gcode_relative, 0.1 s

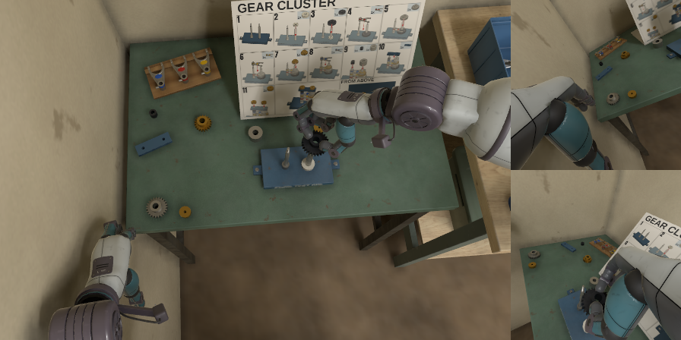R 676 -53 1015, -18 30 -94, 85 52 0, 10, tips 24 36 133, 26 77 136, 9 56 79. L 527 373 981, 0 0 -100, -100 0 0, 119, tips 21 13 152, 30 -130 154, 6 -130 154. Camera 369 153 1849, 32 -8 -95, -26 -97 -1

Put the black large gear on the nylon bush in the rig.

T1 G91 G1 X0.8 Y-0.2 Z-6.5 A0.0 B0.0 C0.0 S0.0
T2 G91 G1 X-0.1 Y0.0 Z0.0
